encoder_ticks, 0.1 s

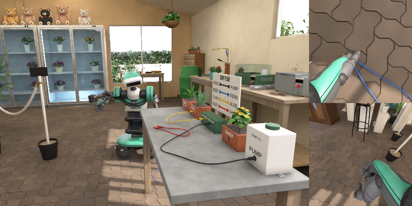R joints 82 76 -38 136 57 -112 140, 535 -318 751, 42 20 -88, 9 -98 -18, 13, tips 17 27 107, 17 67 108, 6 43 75, -10 40 66, -21 39 60. L joints 28 22 -53 33 -30 -17 -117, 337 342 85, 76 -8 -64, 56 -42 71, 31, tips 55 -104 75, 26 -144 96, 6 -156 98, -16 -141 102, -40 -123 85. Torso joints 12. Base. Camera 2778 402 1324, -98 -6 -21, -5 100 -2
2976,2911,1616,3597,2698,778,3640,13,17,27,107,17,67,108,6,43,75,-10,40,66,-21,39,60,2368,2297,1440,2428,1711,1857,713,31,55,-104,75,26,-144,96,6,-156,98,-16,-141,102,-40,-123,85,12,0,0,2048

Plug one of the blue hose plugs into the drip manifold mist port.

2980,2905,1616,3595,2697,771,3639,13,17,27,107,17,67,108,6,44,75,-10,40,67,-21,39,60,2359,2295,1464,2431,1644,1864,760,29,55,-104,75,26,-144,96,0,-152,103,-15,-145,97,-40,-123,85,11,0,0,2048
